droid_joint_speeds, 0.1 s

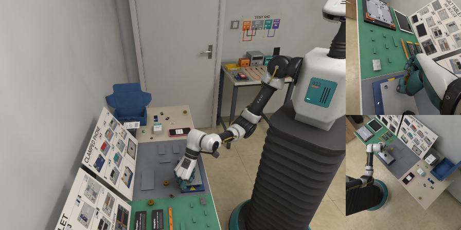R joints 16 13 94 19 -73 -8, 524 -291 48, -1 0 -100, 99 16 -1, 16, tips 17 25 106, 17 69 108, 6 44 74, -10 40 66, -22 39 59. Torso joints 440. Base. Camera 991 143 839, -57 -62 -54, -71 70 -4

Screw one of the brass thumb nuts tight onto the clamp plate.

[-0.12, 0.40, 0.04, 0.38, 0.10, 0.05, 0.84, 0.000, 0.000, 0.000, 0.000, 0.000, 0.000, 0.000, 0.000, 0.000, 0.000, 0.000, 0.000, 0.000, 0.000, 0.000, 0.000, 0.000, 0.000, 0.00]
